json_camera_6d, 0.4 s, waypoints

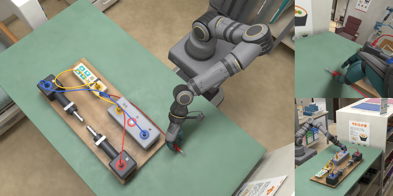R 116 184 963, 30 63 71, -70 66 -29, 15, tips 13 20 104, 13 59 105, 6 36 62. Base. Camera 996, 1 -39 -92
{"arm": {"position": [0.116, 0.184, 0.963], "rotation": [0.652, 0.408, -0.640, -0.696, 0.657, -0.290], "gripper": 0.015, "thumb": [0.013, 0.020, 0.104], "index": [0.013, 0.059, 0.105], "middle": [0.006, 0.036, 0.062]}, "base": [0.000, 0.000, 0.000]}

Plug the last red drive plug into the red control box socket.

{"arm": {"position": [0.114, 0.195, 0.990], "rotation": [0.634, 0.402, -0.661, -0.707, 0.647, -0.285], "gripper": 0.016, "thumb": [0.013, 0.019, 0.105], "index": [0.013, 0.058, 0.105], "middle": [0.006, 0.037, 0.062]}, "base": [0.000, 0.000, 0.000]}
